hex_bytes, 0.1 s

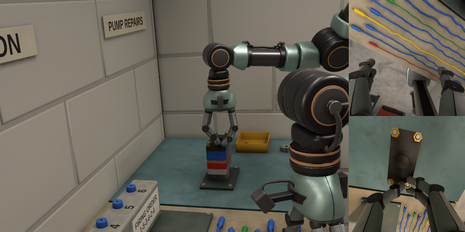R 101 380 1112, 0 100 0, 100 0 -4, 0, tips 0 -11 145, 12 8 146, -12 5 146. L 158 358 486, 0 100 0, -18 0 98, 126, tips 0 75 145, 12 -74 147, -12 -74 147. Base. Camera 521, -2 26 97, 100 8 0

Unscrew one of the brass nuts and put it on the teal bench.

8028027F47F67FA82EFFF8007A882680083181880082B817800800800800800800000800800800800800800800800800800800800
